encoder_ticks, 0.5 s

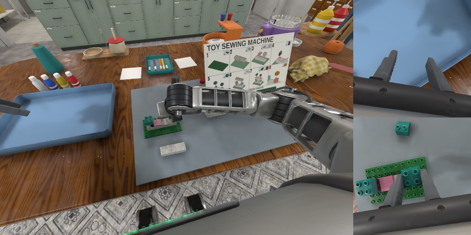R joints 56 31 -75 117 -147 93 76, 442 -79 81, 50 1 -87, 2 -100 0, 31. L joints 65 64 -59 64 -83 75 -50, 541 448 143, 32 -32 -89, -71 -70 0, 54. Torso joints 378. Base. Head -14 52. Camera 113 -18 484, 60 -15 -79, -24 -97 0
2680,2400,1193,3380,371,3102,2913,31,2790,2774,1373,2779,1108,2898,1474,54,378,0,0,2048,1891,2640

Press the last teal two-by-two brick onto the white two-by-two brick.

2677,2402,1192,3385,369,3103,2915,21,2790,2774,1373,2779,1108,2898,1474,54,378,0,0,2048,1891,2640
